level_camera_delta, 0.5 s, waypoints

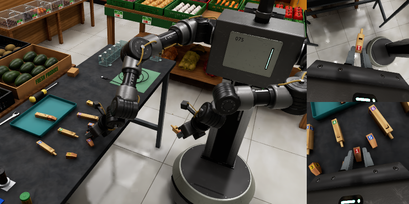R -213 826 876, -56 76 33, 51 0 86, 28. L 167 727 791, -32 84 44, 80 0 60, 17. Camera 843, 4 59 81, 100 -7 0

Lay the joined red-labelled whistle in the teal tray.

R500500500500500500472 L500500500500500500483
